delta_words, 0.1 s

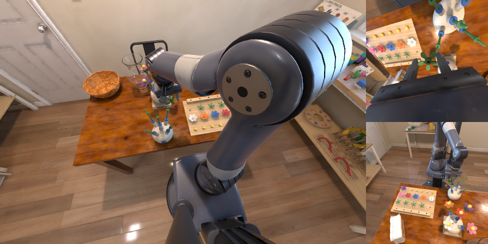R -54 463 395, 10 98 14, -96 14 -25, 47. Base. Head -8 60. Camera 745, 0 86 50, 100 0 0

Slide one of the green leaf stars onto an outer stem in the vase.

R left 32 up 18 near 38 tipaway 2 ccw 1 tipright 1 close 8
